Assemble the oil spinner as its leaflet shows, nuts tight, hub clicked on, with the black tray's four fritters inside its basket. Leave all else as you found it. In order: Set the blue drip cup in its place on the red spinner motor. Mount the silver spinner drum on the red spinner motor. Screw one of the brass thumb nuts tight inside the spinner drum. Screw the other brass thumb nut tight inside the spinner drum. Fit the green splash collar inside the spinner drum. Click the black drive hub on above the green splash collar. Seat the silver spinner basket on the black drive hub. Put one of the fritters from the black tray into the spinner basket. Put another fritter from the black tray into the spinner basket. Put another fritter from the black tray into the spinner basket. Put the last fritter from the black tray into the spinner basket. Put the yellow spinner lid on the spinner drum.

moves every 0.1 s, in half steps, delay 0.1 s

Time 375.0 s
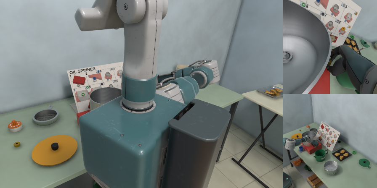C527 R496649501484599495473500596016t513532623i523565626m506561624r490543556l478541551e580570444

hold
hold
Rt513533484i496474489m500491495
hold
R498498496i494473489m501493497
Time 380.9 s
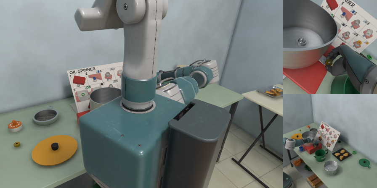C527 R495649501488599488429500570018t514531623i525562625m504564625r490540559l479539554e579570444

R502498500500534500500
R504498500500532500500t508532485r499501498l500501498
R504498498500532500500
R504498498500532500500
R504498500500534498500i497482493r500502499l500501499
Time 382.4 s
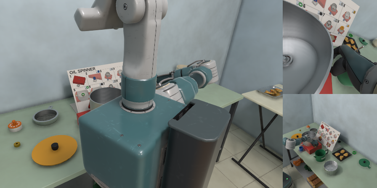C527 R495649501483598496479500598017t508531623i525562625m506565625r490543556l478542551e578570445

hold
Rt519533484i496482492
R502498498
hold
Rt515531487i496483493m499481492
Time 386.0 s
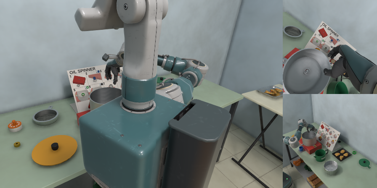C527 R468604488494600506440491580046t515517624i524577625m506577625r490541566l479540559e566574452

R397528444508476496500e415530530
R399536444508474494500
R400536446510474494500
R401538444510476494500
R401538444510476496500
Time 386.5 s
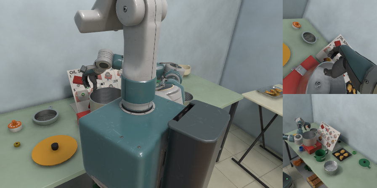C527 R442611475497599512424490564046t515517624i524577625m506577625r490541566l479540559e543582460

R399538444510476496500
R400536446510476496500
R399538444508476496500
R401536444508474496500e407518484
R401538444510474494500e409512480
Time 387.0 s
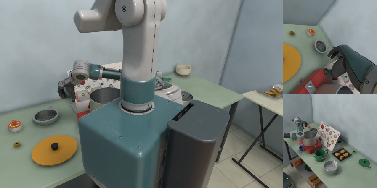C527 R416621462499598519412490546046t515517624i524577625m506577625r490541566l479540559e519589459

R402536446510476496500
R402540446510476496500
R402540446510476496500
R404542446510474496500
R404544446510474496500
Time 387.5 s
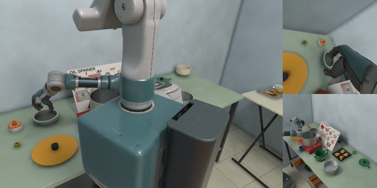C527 R391631449500596527403493525046t515517624i524577625m506577625r490541566l479540559e495593452

R406548448508476496500
R406550450508476496500e413506438
R414556452508476496500
R420560457510476496500
R442566466508480496500
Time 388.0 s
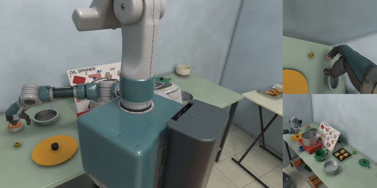C527 R367644437498594534400497503046t515517624i524577625m506577625r490541566l479540559e473595437

R465564479506486498500
R486556491504492500500
R496542496
R502524498
R502510498
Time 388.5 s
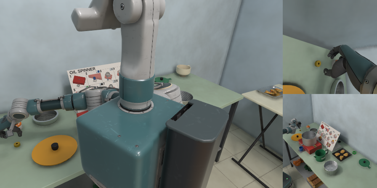C527 R358659432497593538400500492046t515517624i524577625m506577625r490541566l479540559e465600426

hold
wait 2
Ri500501501
Rt500495501i499506502m500493497
Rt500486502i496516502m499479485
Rt500477500i495522499m499468466
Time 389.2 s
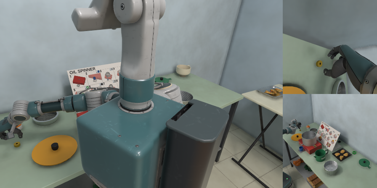C527 R358660432496593538400500492048t515514625i523581627m506573623r490541566l479540559e465601426

Rt500477498i494521497m500475457
Rt500484497i495513496m501488466
Rm501498486
Rm500499494
hold
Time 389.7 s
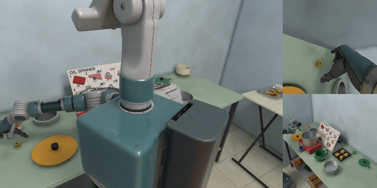C527 R358660432496593538400500492070t515488623i516602625m506544577r490541566l479540559e465601426

Rm500500497
hold
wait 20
R506510496t500509501i499497500
R508524494500498500500t500515501i499491500
R510538492t500516501i500490500
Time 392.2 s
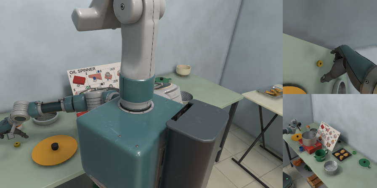C527 R358661432496593537400500492064t515492624i515598626m506544574r490541566l479540559e465601426

R508542492t500514500
R506540494t500514500i500492499
R504532496t500514500i500489500
R502516498500500500500t500506500i500488500
R502506498t500503500i500495500
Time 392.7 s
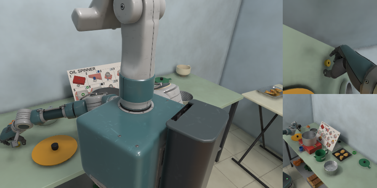C527 R359671432496593537400500491033t515515624i515583625m506544574r490541566l479540559e465606423

Rt500502500i500495500
hold
Rt501500500
Rt501505499i501493499m500500498r500500498l500500499
Rt500501500i500498500m501500500r500499500l500499501
Rt500505500i500494500m500500499r500500499l500499500
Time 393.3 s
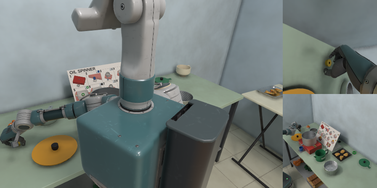C527 R360671432496593537400500491027t515518624i515575625m506544574r490541566l479540559e465606423

Rt499502501i499498501m500500501r500500501l500500501
Rt500508500i500492500
Rt500511500i501489500
Rt500511500i500493500
Rt500499500i500498500
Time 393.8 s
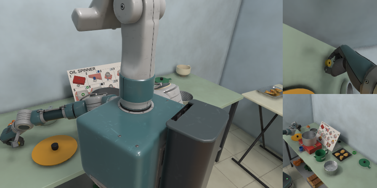C527 R360671432496593537400500491014t515526624i515566626m506544574r490540566l479539560e465606423

Rt500503499i500494498m500500499r500500499l500500499
Rt501509497i502488496m500500497r500500497l500500497
Rt501514496i502485495l501500497
Ri502487496m500500497r500500497
R504492496t502515496i502486496m500500497r500500497l501501498
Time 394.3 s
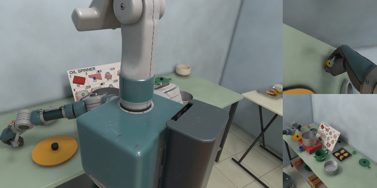C527 R360671432496593537400500491012t515527624i516564625m506544572r490540564l479539557e465606423

R506478498500502500500m500500497l501500498e498488510
R516464503500506500500m500500497r500500497l500500498e511482526
R534454511500510500500t501515496m500500497r500500497l500500498
R557450518500514500500
R575446525500520500500m500500497r500501497l500501498
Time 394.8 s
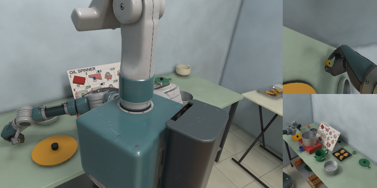C527 R363665432498593537400500494012t515527624i516564625m507544567r490540560l479540554e469604428

R589444530500522498500
R595444532500524498500
R598446534500524498500m500501498r499501498l500501499e571480557
R600448534500524498500
R602448534500524498500
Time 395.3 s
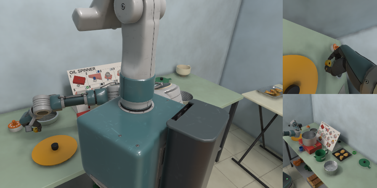C527 R385652440504593537401499513012t515527624i516564625m507544564r490541557l479541552e486601444

R602448534500526498500
R602448534500526498500
R602450534500526498500
R602450534500524498500e573470529
R602452534500524498500
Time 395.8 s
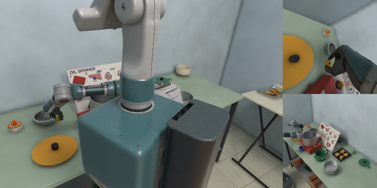C527 R410639449512593535406499534012t515527624i516564625m507545563r490542556l478541551e505596455

R602456536500524498500
R600466534500524498500
R581486526500520498500
R553518516500514498500
R524538505
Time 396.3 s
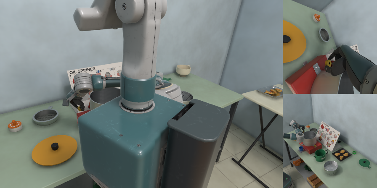C527 R435630458518593532414499552012t515527624i516564625m507545563r490542556l478541551e525590459

R508540500500502498500
R502526498
R500514498
hold
hold
